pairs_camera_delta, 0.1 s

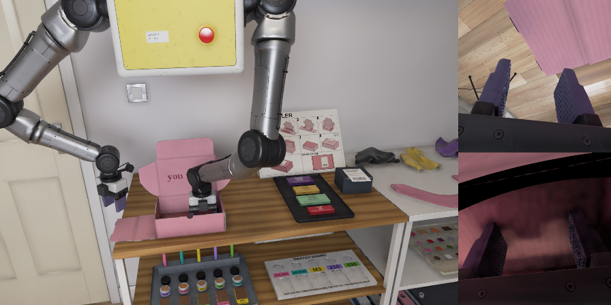R -93 240 1196, 3 93 37, 99 -8 11, 69. L -395 179 1132, -2 91 41, 86 23 -46, 50. Base. Camera 677, -3 -93 -37

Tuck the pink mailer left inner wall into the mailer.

R: position x=+0 y=+6 z=+2 grip=+1 | L: position x=-30 y=+6 z=-4 rotation rx=-0.8 ry=-8.8 rz=-3.6 | base forward=+0 left=+0 turn_left=+0.0
